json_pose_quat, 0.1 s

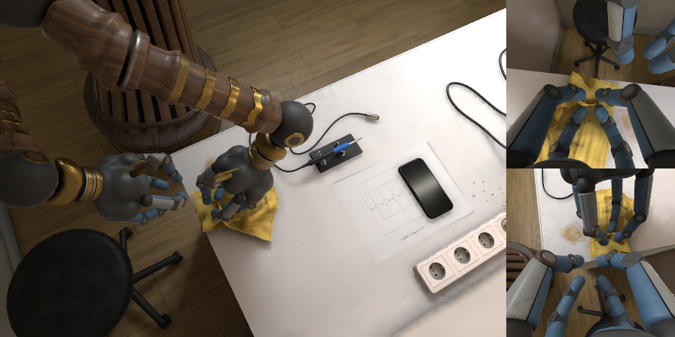R 646 168 823, -10 57 -82, 79 -45 -41, 38, tips 0 -29 179, 28 0 179, 0 28 179, -28 0 179. L 671 269 774, 27 -50 -82, -35 -84 40, 27, tips 0 24 179, 24 0 179, 0 -23 178, -22 1 178. Camera 837 293 1496, -32 9 -94, 11 99 6
{"right": {"position": [0.646, 0.168, 0.823], "rotation": [0.289, -0.846, -0.438, -0.089], "gripper": 0.038, "thumb": [0.000, -0.029, 0.179], "index": [0.028, 0.000, 0.179], "middle": [0.000, 0.028, 0.179], "ring": [-0.028, 0.000, 0.179]}, "left": {"position": [0.671, 0.269, 0.774], "rotation": [0.240, 0.944, -0.141, 0.178], "gripper": 0.027, "thumb": [0.000, 0.024, 0.179], "index": [0.024, 0.000, 0.179], "middle": [0.000, -0.023, 0.178], "ring": [-0.022, 0.001, 0.178]}}

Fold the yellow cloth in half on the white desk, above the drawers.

{"right": {"position": [0.647, 0.168, 0.822], "thumb": [0.000, -0.030, 0.179]}, "left": {"position": [0.673, 0.268, 0.772], "gripper": 0.021, "thumb": [0.000, 0.020, 0.179], "index": [0.020, 0.000, 0.179], "middle": [0.000, -0.021, 0.179], "ring": [-0.018, 0.000, 0.178]}}
